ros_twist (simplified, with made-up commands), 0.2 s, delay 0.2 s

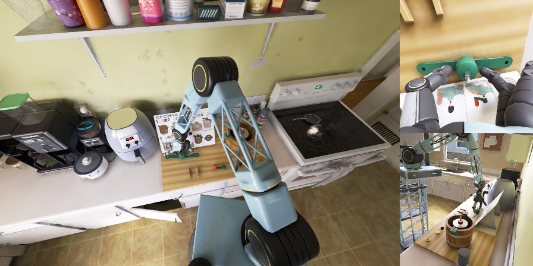R 536 413 57, 0 7 -100, -9 99 7, 63, tips 0 -45 176, 30 125 157, 0 42 178, -30 125 157. Camera 14 214 1027, 60 8 -80, 13 -99 0

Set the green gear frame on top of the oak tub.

twist: {linear: {x: 0.000, y: 0.001, z: -0.002}, angular: {x: 0.00, y: 0.00, z: 0.00}}
gripper: {position: 0.050}
thumb: {thumb_x: 0.000, thumb_y: 0.013, thumb_z: 0.000}
index: {index_x: 0.000, index_y: 0.000, index_z: 0.000}
middle: {middle_x: 0.000, middle_y: -0.013, middle_z: 0.000}
ring: {ring_x: 0.000, ring_y: 0.000, ring_z: 0.000}
